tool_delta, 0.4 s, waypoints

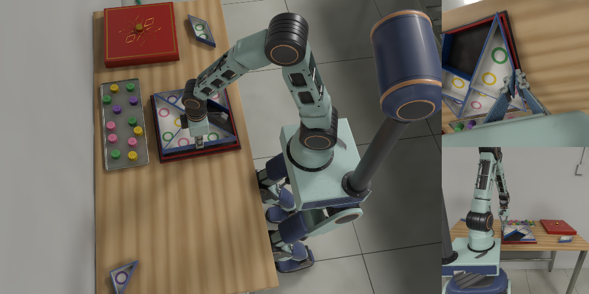R -83 1304 739, -1 100 1, 20 1 -98, 3. Base. Camera 1378, -1 88 48, 100 1 0

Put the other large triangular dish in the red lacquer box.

R500500508499500500497 B500500500
